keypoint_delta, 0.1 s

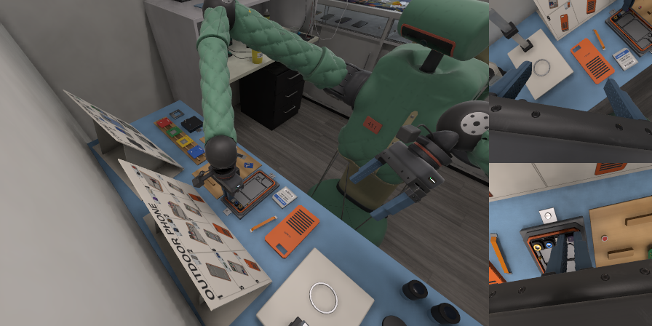R -77 622 403, 0 100 0, -68 0 73, 12. L 251 416 263, -65 73 -19, 6 29 95, 110. Base. Camera 1483, -3 75 66, 100 4 0

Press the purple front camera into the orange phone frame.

R504500502497501502504501496 L500500500500500500500500500
